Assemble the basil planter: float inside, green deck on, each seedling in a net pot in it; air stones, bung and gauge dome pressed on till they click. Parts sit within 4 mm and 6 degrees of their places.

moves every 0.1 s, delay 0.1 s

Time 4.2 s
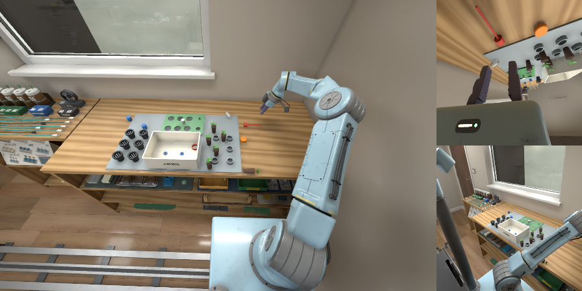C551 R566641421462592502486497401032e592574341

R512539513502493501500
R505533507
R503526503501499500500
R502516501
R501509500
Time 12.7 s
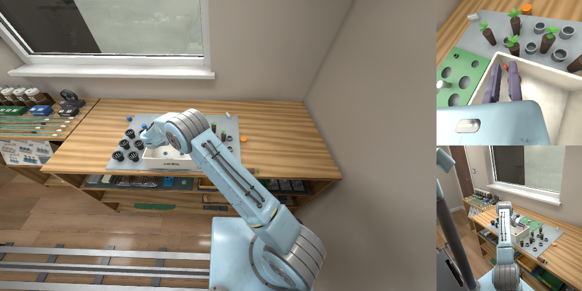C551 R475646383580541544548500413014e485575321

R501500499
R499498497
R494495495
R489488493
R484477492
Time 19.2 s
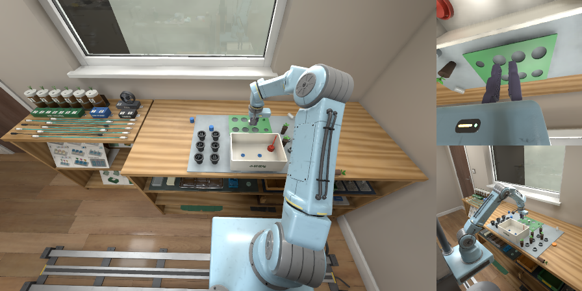C551 R551645403500600500400500501014e572553335

B500561500
B499558499
B499554499
B500550499
B500544500
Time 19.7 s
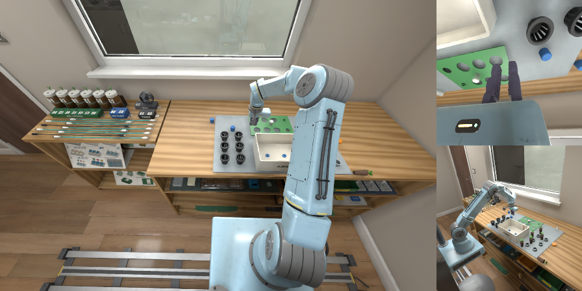C551 R551645403500600500400500501014e568553335

B500539500
B499534500
B499527500
B500521500
B500515499
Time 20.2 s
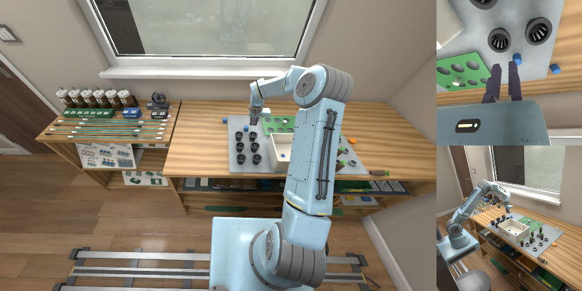C551 R551645403500600500400500501014e569553335

B500509499
hold
hold
hold
hold
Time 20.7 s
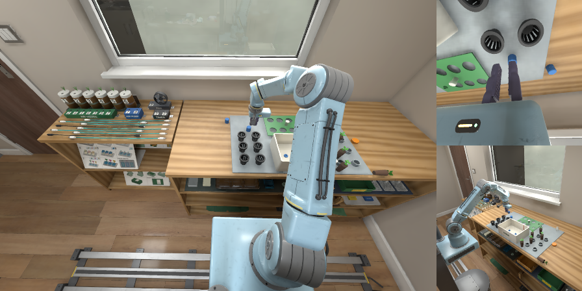C551 R551645403500600500400500501014e568553335

hold
R499502504500500500529
R497504510
R493509519
R491514526500499500500
R491521526
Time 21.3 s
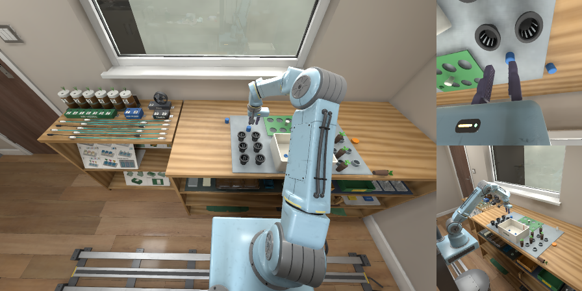C551 R549647408500600500400500501033e567557339

R492526522
R495525514
R498521507
R500513502
R500507501
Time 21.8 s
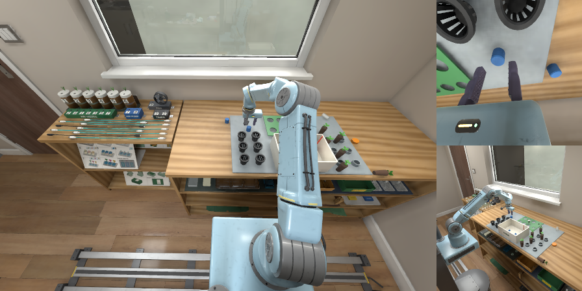C551 R546659417500600500400500500043e563570348

hold
R500501500
hold
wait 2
R502502502
R504505503
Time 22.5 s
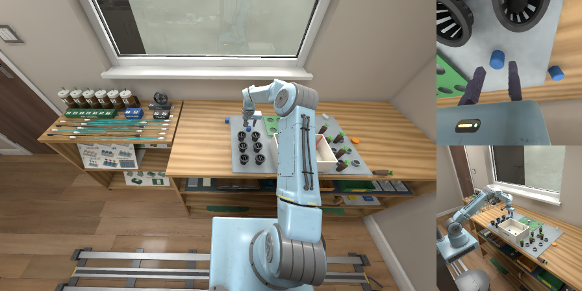C551 R546661418500600500400500500043e563571348

R505511503
R505515502
R504515502
R502512501
R501508500
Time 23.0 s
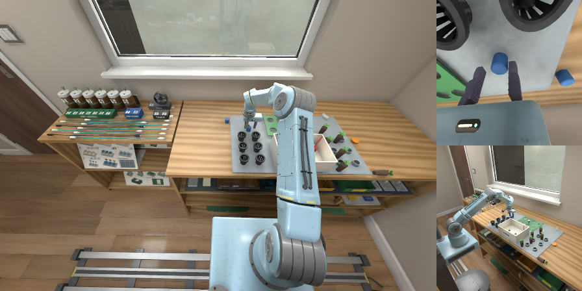C551 R548667419500600500400500500043e564576350

R500505500
hold
hold
R500500500500500500476
hold
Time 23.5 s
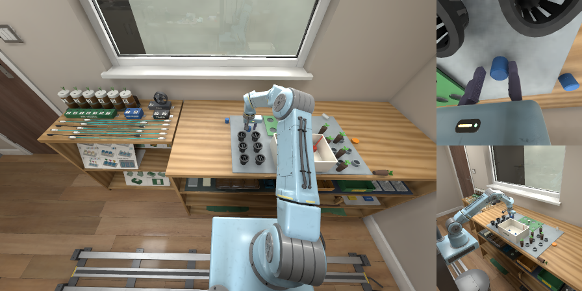C551 R548670419500600500400500500043e564577351

hold
hold
hold
hold
hold
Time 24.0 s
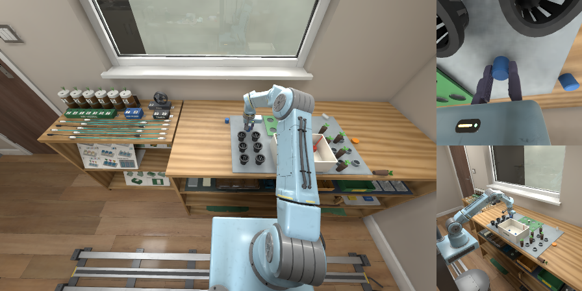C551 R548670419500600500400500500026e564577351

R500500500500500500490
hold
hold
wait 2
R500494500
R500488500
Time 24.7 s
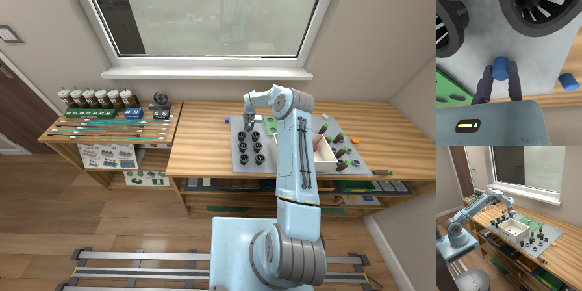C551 R548669419500600500400500500026e564577351

R501477499
R503468498500501500500
R509460494500503500500
R516459489499506500500e512472482
R527465483499511500500
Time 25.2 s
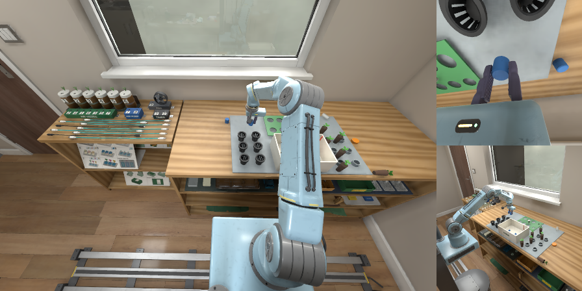C551 R551653417500600500400500504026e565568346

R535475477500514500500
R540486473500515500500
R542493472499516500500
R543497472499517500500
R543498472500517500500
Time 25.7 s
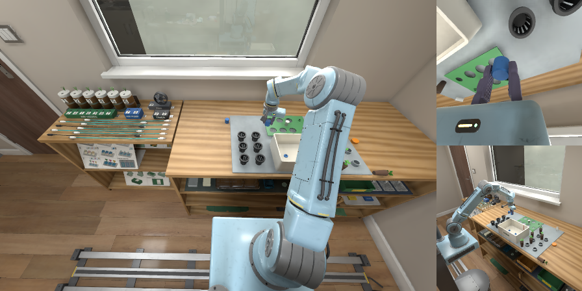C551 R571644404500600500405500531026e575554334

R544498471500517500500
R543498472500517500500
R542498472500517500500
R542499472500516500500
R543503472499516500500
